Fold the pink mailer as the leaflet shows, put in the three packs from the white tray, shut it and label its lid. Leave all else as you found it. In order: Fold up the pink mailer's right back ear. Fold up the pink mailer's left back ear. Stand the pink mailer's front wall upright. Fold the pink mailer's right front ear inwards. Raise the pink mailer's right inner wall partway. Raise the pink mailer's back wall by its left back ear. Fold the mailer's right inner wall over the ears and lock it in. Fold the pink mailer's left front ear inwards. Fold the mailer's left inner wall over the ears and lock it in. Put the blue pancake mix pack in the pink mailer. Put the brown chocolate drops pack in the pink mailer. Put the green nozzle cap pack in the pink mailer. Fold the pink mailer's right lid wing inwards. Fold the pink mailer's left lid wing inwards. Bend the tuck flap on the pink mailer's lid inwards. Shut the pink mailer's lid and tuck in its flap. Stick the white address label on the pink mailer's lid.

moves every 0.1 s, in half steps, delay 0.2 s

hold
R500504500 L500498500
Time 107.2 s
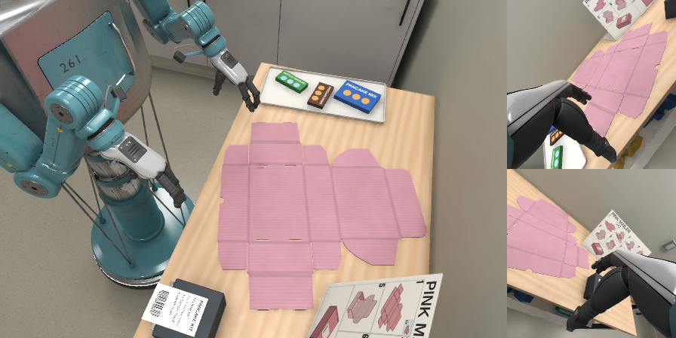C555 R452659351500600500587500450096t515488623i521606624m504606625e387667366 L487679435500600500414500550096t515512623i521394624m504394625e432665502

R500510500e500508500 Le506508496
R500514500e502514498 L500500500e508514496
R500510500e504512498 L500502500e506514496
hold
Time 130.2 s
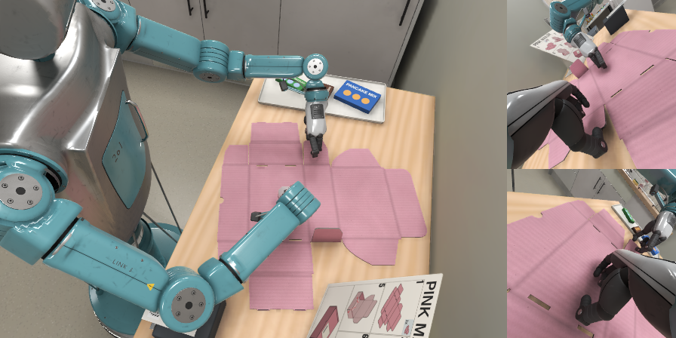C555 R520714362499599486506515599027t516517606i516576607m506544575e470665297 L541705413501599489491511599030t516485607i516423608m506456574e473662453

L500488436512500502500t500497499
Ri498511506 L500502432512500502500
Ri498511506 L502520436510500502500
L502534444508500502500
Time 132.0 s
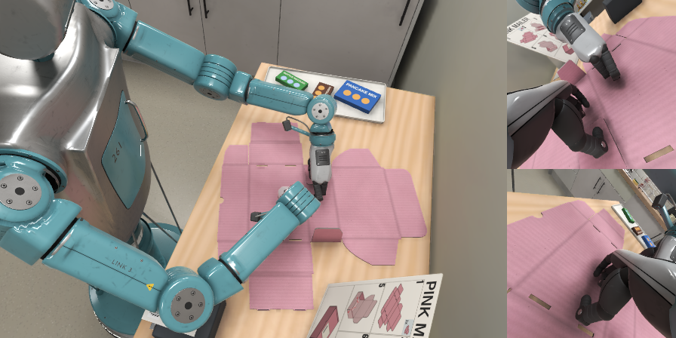C555 R520714362499599485507515599028t516517606i516577608m506544575e470665297 L541713384500600501491499600029t516483607i516423608m506456574e477659433

hold
Ri497513504 L500504500
L500482510
L499458522
L489448538504500500500
L472456547508500502500
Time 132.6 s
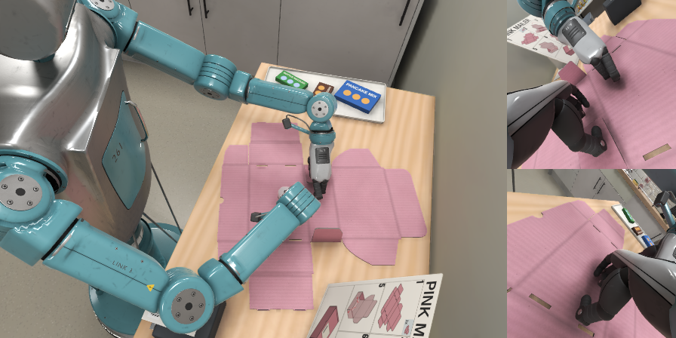C555 R520714361499599486506514599028t516517606i516577607m506544575e470665297 L541709386500600500491500600028t515482606i516423608m506456574e477660435

L448472546510500502500t501501500
L435486538510498502500e462540561
L433500522506486500500e456540562
Ri497513505 L442508510498472500500e448542554
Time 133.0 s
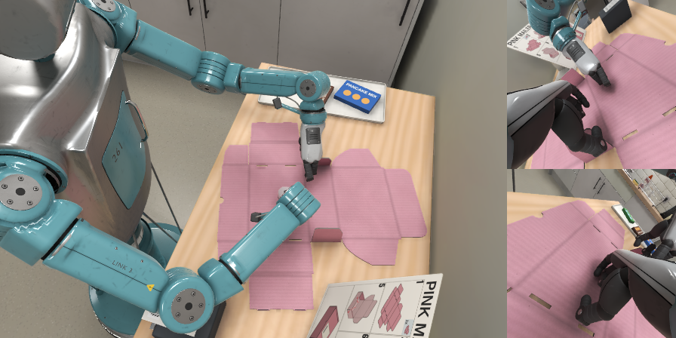C555 R520714361499599486506514599028t516517606i516577607m506544575e470665297 L531702395500600507491493599028t516483606i516423608m506456574e471667447

L446510504494466500500
L448508502492464500500
L448506502492464498500
L450508502492464498500
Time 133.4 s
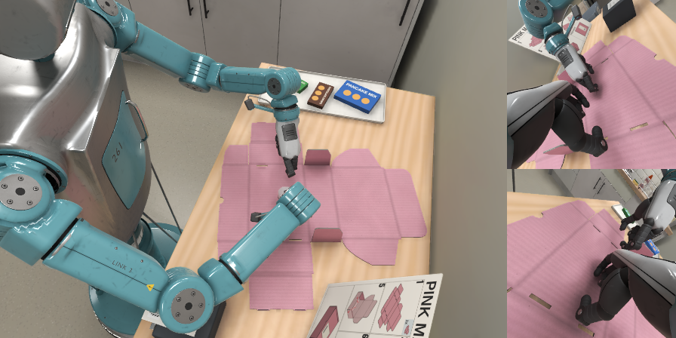C555 R520714361499599486506514599028t516517606i516577607m506544575e470665297 L518703397500600505468496595028t516483607i516423608m506456574e459676457

L448508504494464498500
R500522496 L448508502494464498500
R500506504 L452508502494464498500
R499490518e514488510 L454508502494464498500
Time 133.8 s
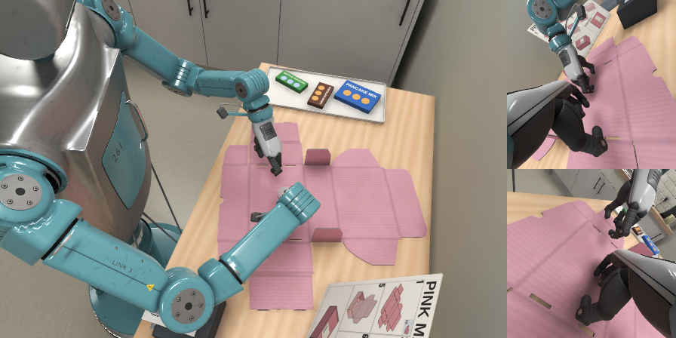C555 R520714361499599485506515599028t516517606i516577607m506544575e470665297 L507704397502600500444501583028t516483607i516423608m506456574e445684461

R500488546 L456510502494464498500
R500494568i499507502 L458510503496464498500
R499498578i500501500 L460510503498464496500
R501500576i500497499 L462510503498464496500
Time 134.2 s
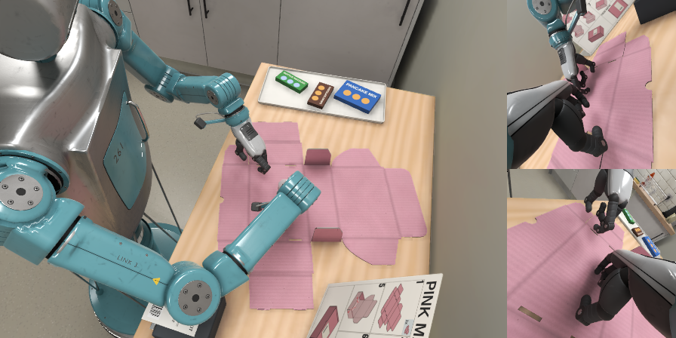C555 R520712370498599483506517598034t516517606i514588612m506544575e473663303 L498706397505600496424506565028t516483607i516423608m506456574e431689461

R500510552i501494498 L466510501498464496500
R501522524i502491496 L466512501498464498500
R500530504i502492497 L466512501500464498500
R498534494i501494498 L468512501500464496500
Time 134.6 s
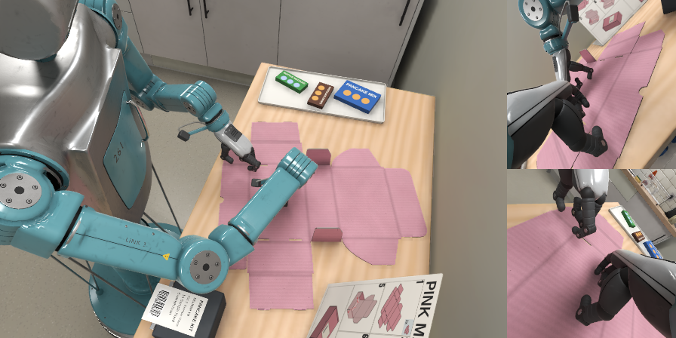C555 R521713381498599483507517598030t516517606i515581609m506544575e475662313 L490708398508600496410509543028t516483607i516423608m506456574e418693456

R496530490 L468512501500464496500
L470510501498466498500e449502474
R496526486i500498503 L482506501500480498500e472500489
Ri500498504 Le492500498
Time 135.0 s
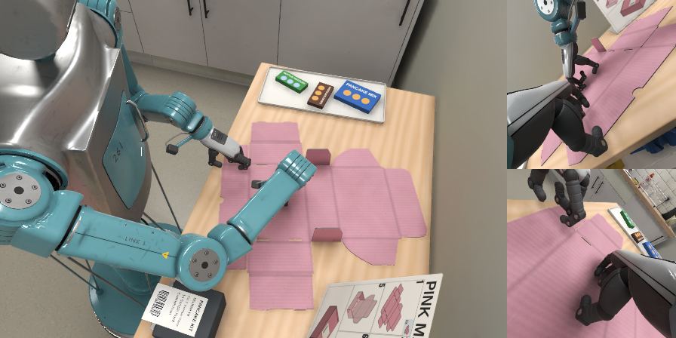C555 R521715382499599485507515599028t516517606i516577605m506544575e474663313 L483710398511599498402511518028t516483607i516423608m506456574e406694450

hold
Ri500499505
hold
Ri499500505 L500508500500496500500
L498522500500490500500
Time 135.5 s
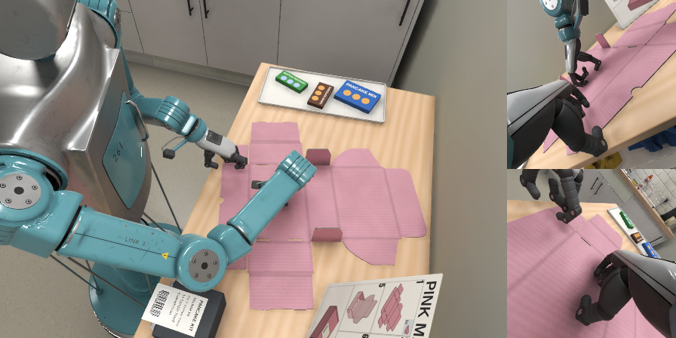C555 R521715382499599486507514599028t516517606i516576606m506544575e474663313 L482710398512599499402512515028t516483607i516423608m506456574e404694449

L498524500500488500500
hold
hold
Ri499501505
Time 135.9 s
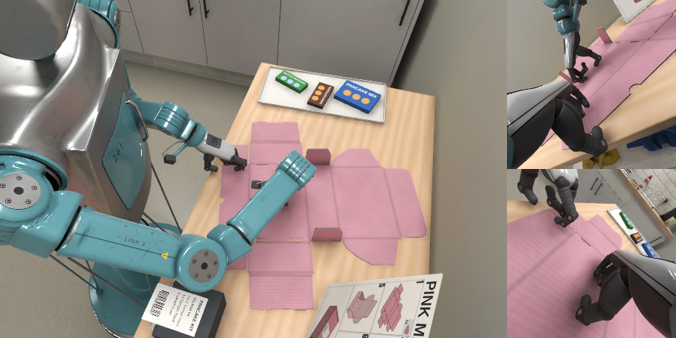C555 R521714382499599486507514599027t516517606i516576607m506544575e474663313 L482713399512599499401512509028t516483607i516423608m506456574e402694448

L502502498
Ri499502505 L502504498
L508512500500500504500
L512520502500500508500
L516516501e524502509
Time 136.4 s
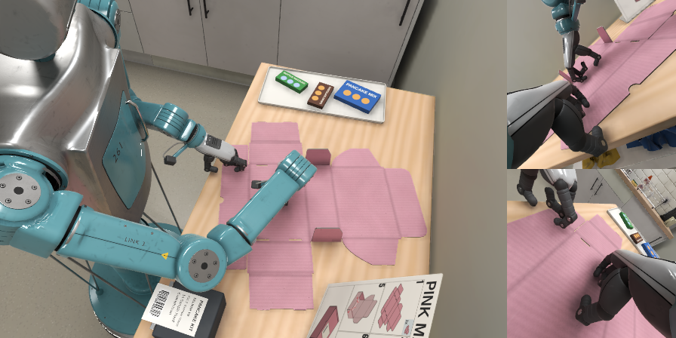C555 R521714382499599486507514599027t516517606i516576607m506544575e474663313 L482714398511599499401511509028t516483607i516423608m506456574e402694448

R495530484i499503504 L518510501e528500513
R491530484 L520510501
R489530484 L518508503
R489530486 L514508502500500498500
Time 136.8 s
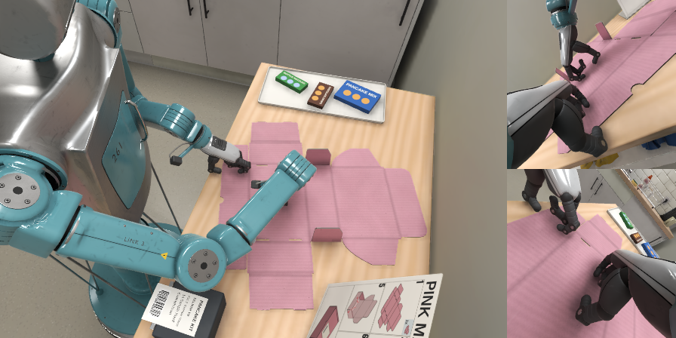C555 R521714382500599486507514599028t516517606i516577607m506544575e474663313 L485715398508600499401508509029t516484607i516423608m506456574e407694449

L512504502500500494500
Ri499503504 L512498500500500488500t499497500
Ri499503505 L510490500498500486500t499497499
L510484500499500484500t499496499
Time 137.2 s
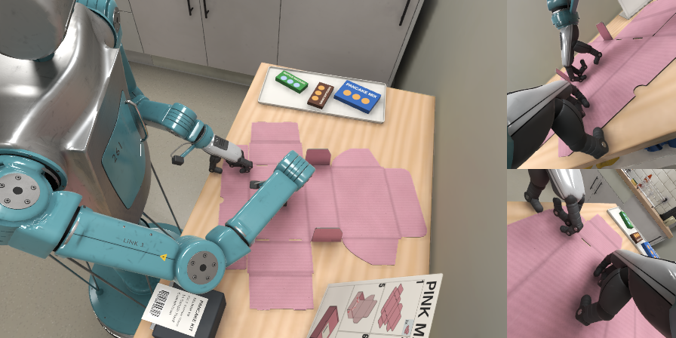C555 R520714382500599486508514599028t516517606i516577607m506544575e474664312 L485715398511599499401511509031t517486607i516423608m506456574e407694449

L510482500499500484500t499495498
L510482500498500486500t498494497
L512482500500500490500t498493497
L516480501t498493496
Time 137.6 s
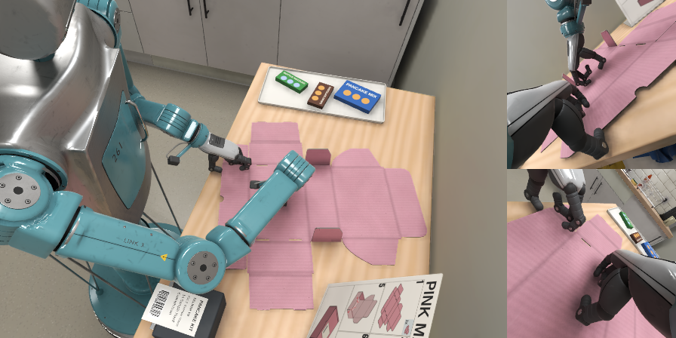C555 R520714382500599486508514599028t516517606i516577607m506544575e474664312 L486712398520598498402520509032t517487608i516423608m506456574e404694451

Ri499504504 L518480501t498492496
L520480501500496500500e526504497
L522480503500494502500t499493496e536504495
Ri499505504 L526480503500494506500t499494496e546506490
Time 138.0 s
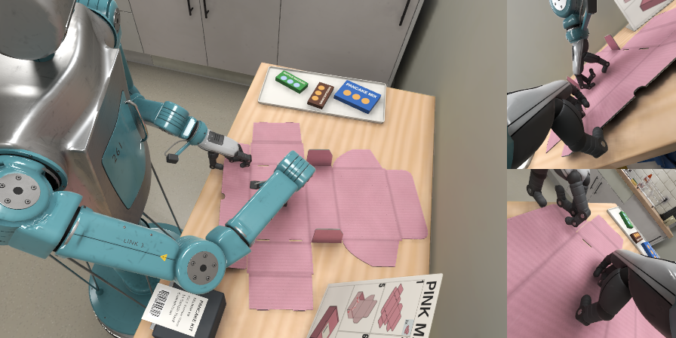C555 R520714382500599486508514599027t516517606i516576607m506544575e474664312 L486709398521598499403521508029t516484608i516423608m506456574e405694450

L526480501500494510500e551504486
Ri499506504 L522486501t499495496
L516496501500498502500t499496497
Lt500498498
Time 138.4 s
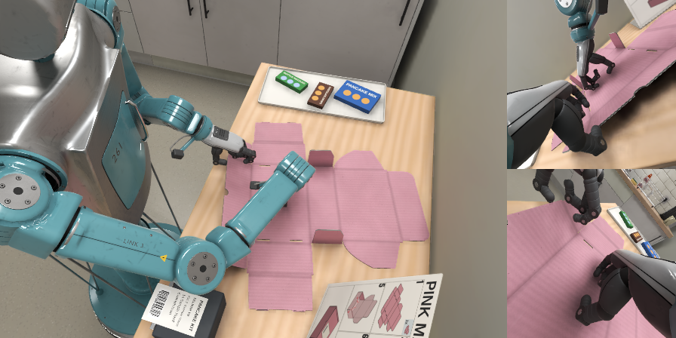C555 R520714381500599486508514599027t516517606i516576607m506544575e474664312 L489705399516599499401516505026t515481606i516423608m506456574e413694448

hold
Ri499507505 Lt500500499
L520492501500496502500t500501499e530500495
R492530492 L538476503500488510500e571498484
R494530492 L556468504500484512500t501501500e585496469
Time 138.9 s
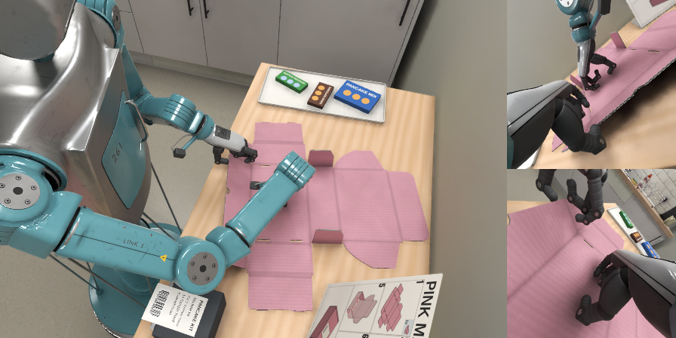C555 R520714381500599486508514599028t516517606i516576607m506544575e474664312 L489705399515599499401515504025t515480605i516423608m506456574e415695448

R496530492i499508505 L564474504500482508500e571492463
L568488506500482502500t501501499
R498530492 L570502506502482500500
Ri499509505 L568516506502484500500
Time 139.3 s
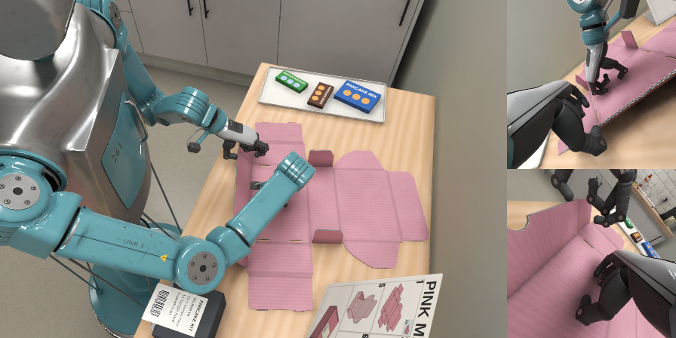C555 R520714381499599486507514599027t516517606i516576607m506544575e474663312 L499698399509600500401509493027t516482606i516423608m506456574e430693441

R498528490 L564522506500490500500t500501500e538488505
Ri498510505 L554528506500494500500e541486527
Ri498510505 L544532506t499502500e535486535
Ri498511505 L534534503e527488533
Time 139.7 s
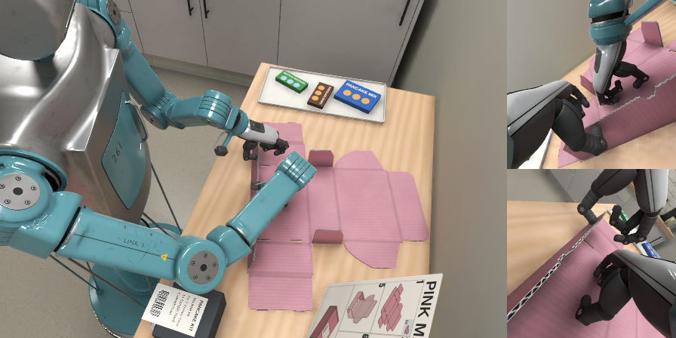C555 R521714382499599486507514599027t516517606i516576607m506544575e474663312 L511701400508600501402508484028t517482606i516423608m506456574e439691441

L528534503498500502500e525486529
L522528505e517490523
Ri498511505 L514522504e508496512
hold
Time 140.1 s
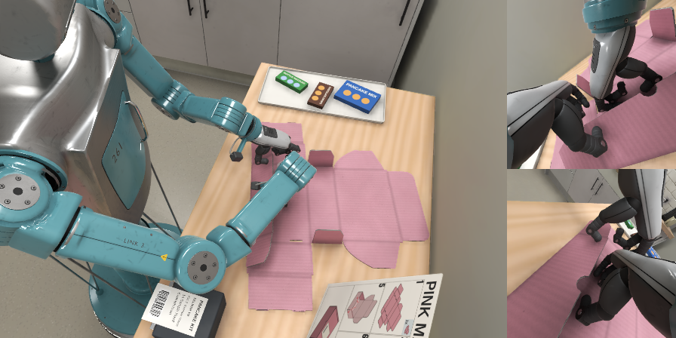C555 R520714381500599486507514599028t516517606i516576607m506544575e474663312 L517705401507600501402507483030t515484607i516423608m506456574e445688446

Lt501499499
Lt501498499
hold
Ri498511505
Lt502498499
Lt502497499
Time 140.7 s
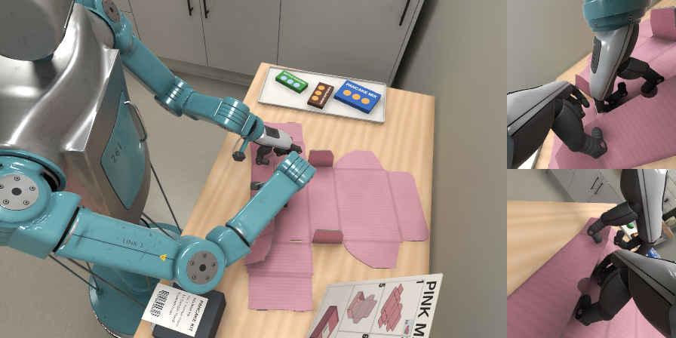C555 R520714381500599486507514599028t516517606i516577607m506544575e474664312 L517706401506600500402506484030t515484607i516423608m506456574e445688447

hold
hold
Ri498512505
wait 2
Lt502497499
hold
Ri498512506
